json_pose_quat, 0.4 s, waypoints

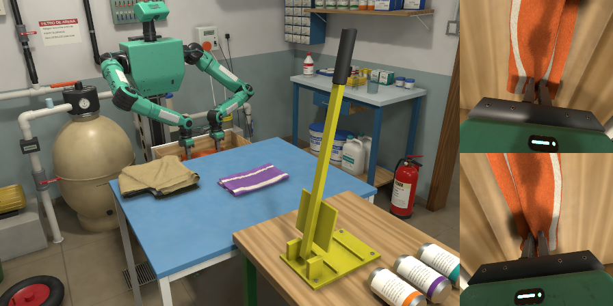R 411 19 726, 2 0 -100, 100 -3 2, 8. L 415 206 723, 3 2 -100, -100 3 -3, 8. Base. Camera 2195 -672 1586, -80 43 -41, 49 87 -5
{"right": {"position": [0.411, 0.019, 0.726], "rotation": [0.009, 0.716, 0.698, 0.007], "gripper": 0.008}, "left": {"position": [0.415, 0.206, 0.723], "rotation": [0.015, -0.698, 0.716, -0.003], "gripper": 0.008}, "base": [0.000, 0.000, 0.000]}

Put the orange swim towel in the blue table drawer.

{"right": {"position": [0.412, 0.018, 0.718], "rotation": [0.001, 0.716, 0.698, -0.002], "gripper": 0.003}, "left": {"position": [0.416, 0.206, 0.718], "rotation": [0.006, -0.698, 0.716, 0.004], "gripper": 0.003}}
